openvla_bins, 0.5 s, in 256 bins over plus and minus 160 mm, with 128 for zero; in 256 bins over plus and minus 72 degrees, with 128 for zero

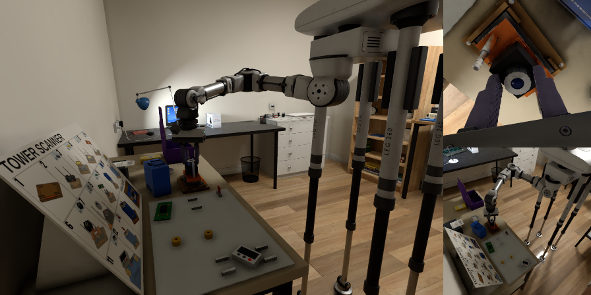R -113 49 827, 3 97 25, -99 0 14, 36. Base. Camera 1160, -3 -97 -24

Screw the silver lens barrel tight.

128 127 128 125 33 104 83 128 128 128
